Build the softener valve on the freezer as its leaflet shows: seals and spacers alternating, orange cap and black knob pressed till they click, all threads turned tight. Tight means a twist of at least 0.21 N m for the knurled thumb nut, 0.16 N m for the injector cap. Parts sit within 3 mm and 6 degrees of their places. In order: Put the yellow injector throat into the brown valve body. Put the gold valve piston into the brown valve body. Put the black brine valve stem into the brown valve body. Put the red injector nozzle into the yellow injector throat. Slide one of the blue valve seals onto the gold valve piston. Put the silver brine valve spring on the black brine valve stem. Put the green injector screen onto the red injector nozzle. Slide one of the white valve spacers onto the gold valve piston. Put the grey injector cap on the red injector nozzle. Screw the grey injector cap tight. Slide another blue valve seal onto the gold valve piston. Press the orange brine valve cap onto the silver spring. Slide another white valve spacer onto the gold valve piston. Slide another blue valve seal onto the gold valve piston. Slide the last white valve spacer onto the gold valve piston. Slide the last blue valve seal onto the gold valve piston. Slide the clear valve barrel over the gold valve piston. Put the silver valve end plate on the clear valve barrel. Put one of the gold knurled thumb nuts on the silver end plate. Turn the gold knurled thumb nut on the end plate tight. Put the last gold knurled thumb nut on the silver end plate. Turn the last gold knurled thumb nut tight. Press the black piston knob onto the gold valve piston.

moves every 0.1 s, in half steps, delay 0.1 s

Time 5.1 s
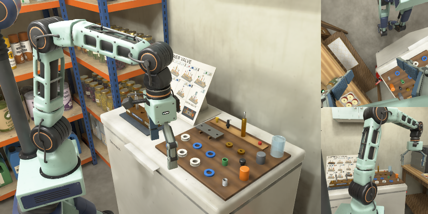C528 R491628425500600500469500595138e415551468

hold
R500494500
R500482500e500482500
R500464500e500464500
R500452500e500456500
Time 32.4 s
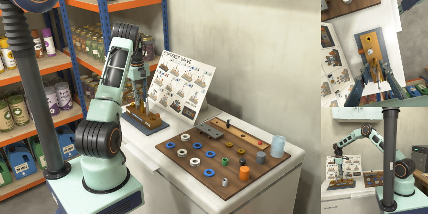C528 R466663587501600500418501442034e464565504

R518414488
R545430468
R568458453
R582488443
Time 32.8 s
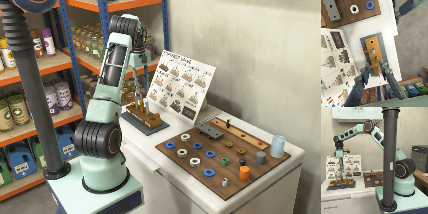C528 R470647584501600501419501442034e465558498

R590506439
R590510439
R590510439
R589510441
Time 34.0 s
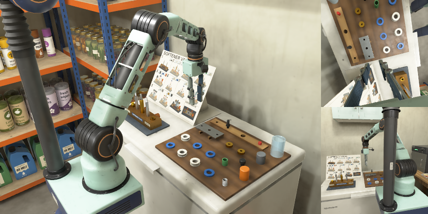C528 R532650550500600500419500442034e489554478

R607516505
R602530509500500500500
R587548508
R569568507
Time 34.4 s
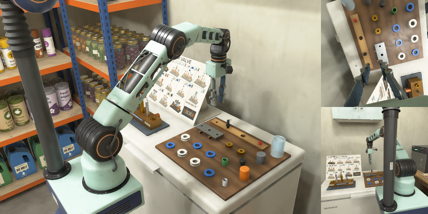C528 R555654550500600500419500442034e501568483

R543570506
R522558503
R506536502
hold
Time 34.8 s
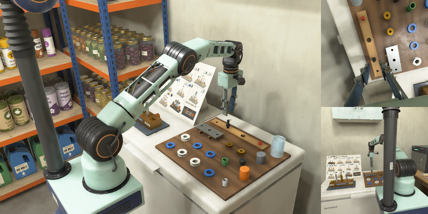C528 R566668551499600500419499442034e508582488

R499502502
hold
hold
R500500500
hold
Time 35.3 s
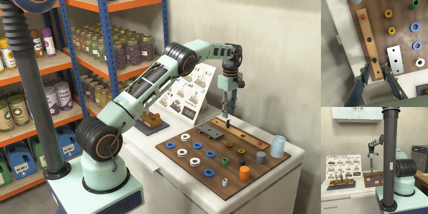C528 R566669551500600500419500442034e508582488

hold
R500514500500500500497
R500528500
R500538500
R500540500
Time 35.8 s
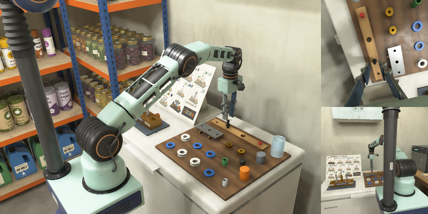C528 R566673551500600500419500442031e509583488

R500536500
R500528500
R500516500
hold
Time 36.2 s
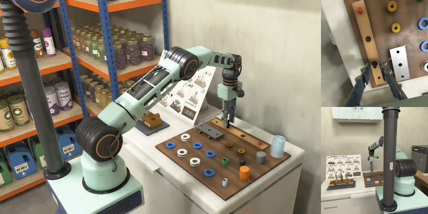C528 R566681551500600500419500442031e510586489

hold
hold
R500500500500500500469
hold
hold
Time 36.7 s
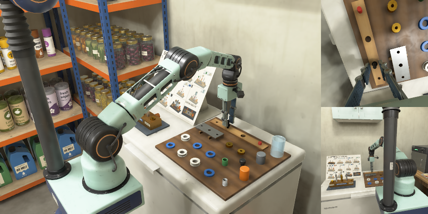C528 R566681551500600500419500442028e510586489

hold
hold
hold
hold
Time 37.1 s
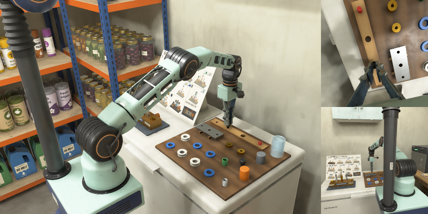C528 R566681551500600500419500442010e510586489

hold
R498490499
R498474499
R491452499
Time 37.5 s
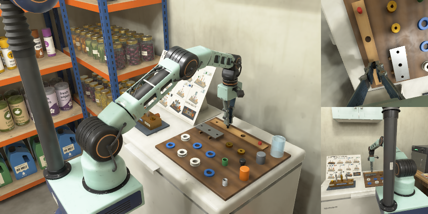C528 R566679551500600500419500442010e510586488

R476432495
R449432488
R420450482
R401472481
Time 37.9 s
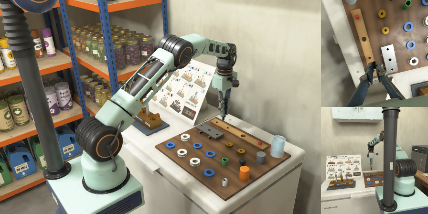C528 R558666549501600501419501442010e505574485

R393488481
R390496486
R389498497
R390498510
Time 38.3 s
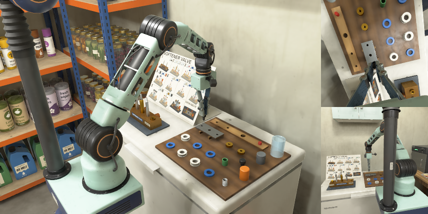C528 R534664546501600501419501442010e493557479

R391498523
R395498533
R398498540
R402498545
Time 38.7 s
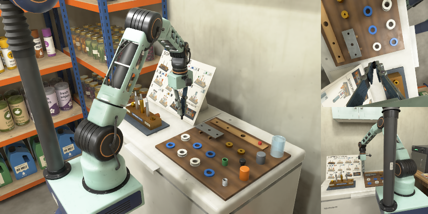C528 R510663552501600500419501442010e483551480

R401498550
R405500550
R408502550
R425506543
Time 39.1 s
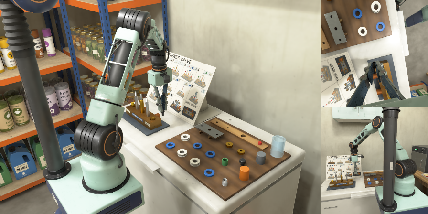C528 R489663563500600500419500442010e475552486

R448514529
R472516515
hold
hold
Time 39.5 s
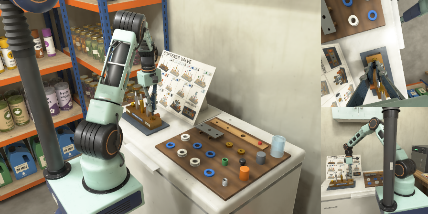C528 R479666568500600500419500442010e470554492

hold
R500500500
hold
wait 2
R500512500
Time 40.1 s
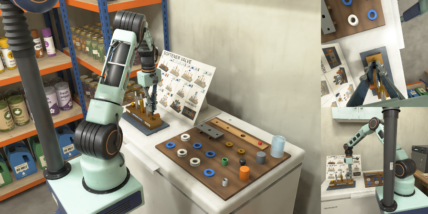C528 R479666568500600500419500442010e471554492

R498522499501500498500
R498522499
R500516500501500498500
R500518500
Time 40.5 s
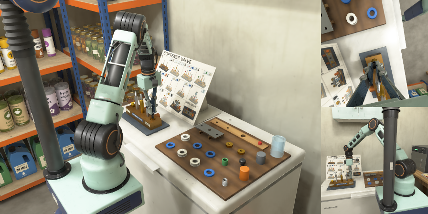C528 R479670568501600501419501442010e471555493

R500522500
R500520500
R500516500
R500510500
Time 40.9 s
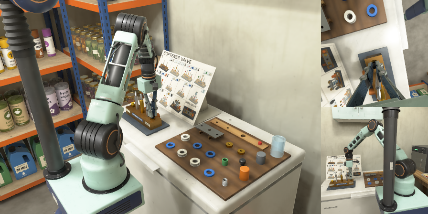C528 R479674568501600501419501442010e471557494

hold
hold
R500504500500500500524
hold
hold
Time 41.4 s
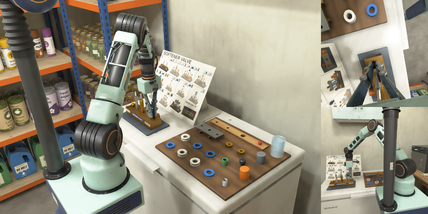C528 R479674568501600501419502442011e471557494

hold
hold
hold
R500488500
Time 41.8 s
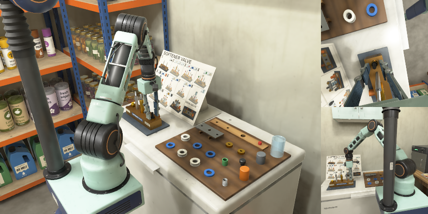C528 R479675568501600501419502442034e471557495

R500468500
R504442498
R511418495
R533426484
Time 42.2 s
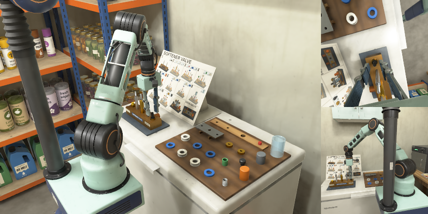C528 R479668568501600501419502442034e470554492

R568460470
R593494458
R600510456
R600514453
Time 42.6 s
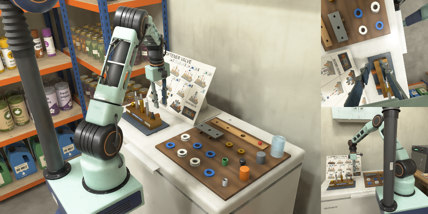C528 R492658562501600501419502442034e474550484

R598516452
R598518455
R600518456
R600516453
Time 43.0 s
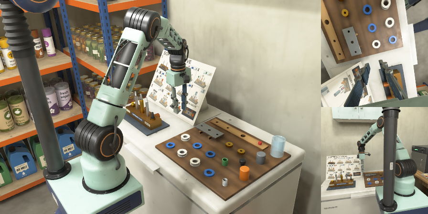C528 R514661552501600501419501442034e483551480

R600516453
R601516454500500500500
R598516455
R598516455
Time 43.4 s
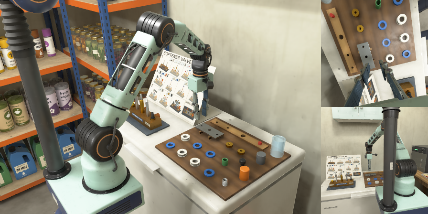C528 R536665541500600501419501442034e493555476

R600516453498500499500
R598518455
R597518454500502500500
R600516453
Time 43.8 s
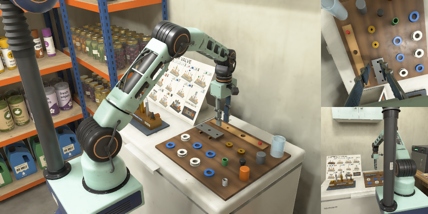C528 R558668531500600500419500442034e503562473

R598516455
R596518455
R591520459
R577522464
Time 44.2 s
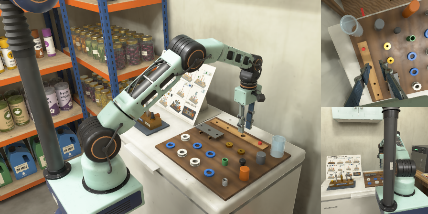C528 R580672521499600500418500442034e514574470

R553526477
R527520490
hold
hold
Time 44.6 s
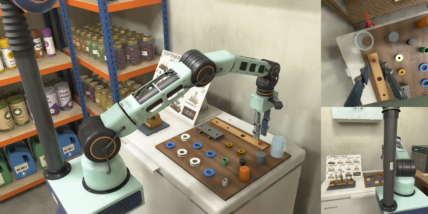C528 R592677515499600500418500442034e521584469

R500498500
hold
hold
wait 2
R501518498
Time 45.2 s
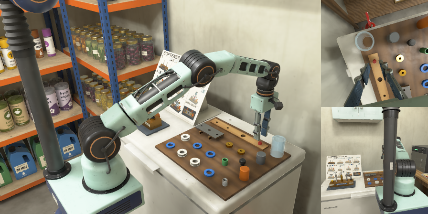C528 R592677515500600500418500442034e521584469

R501534498
R501540498
R500534497
R500520497
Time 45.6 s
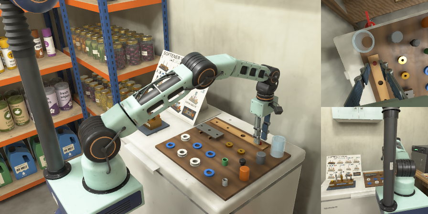C528 R592683515500600500418500442034e522587469

hold
hold
hold
R500500500500500500465
hold
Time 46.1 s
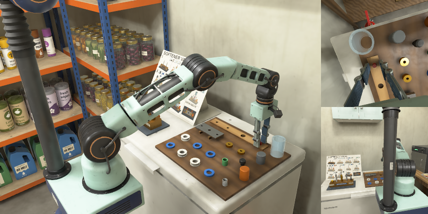C528 R592685514500600500418500442034e522587469

hold
hold
hold
hold
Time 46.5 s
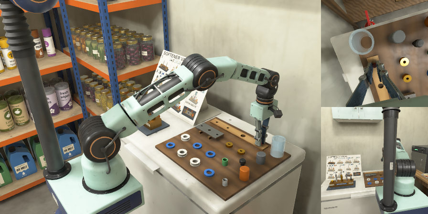C528 R592685514500600500418500442014e522587469

R499490502
R499474502
R483460507
R457456516
